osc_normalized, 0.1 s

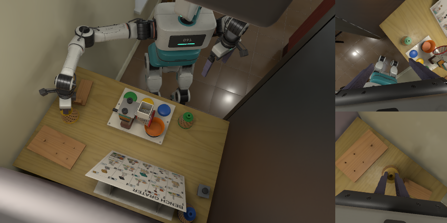R 427 -673 108, 0 -26 -97, -100 -2 0, 25. L 400 60 359, 0 0 -100, 50 -87 0, 128. Base. Camera 944 -368 1171, -38 18 -91, 17 98 13

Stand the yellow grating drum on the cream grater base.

[-0.005, 0.060, 0.101, 0.000, 0.000, 0.000, 0.75, 0.000, 0.000, 0.000, 0.000, 0.000, 0.000, -1.00, 0.000, 0.000, 0.000]
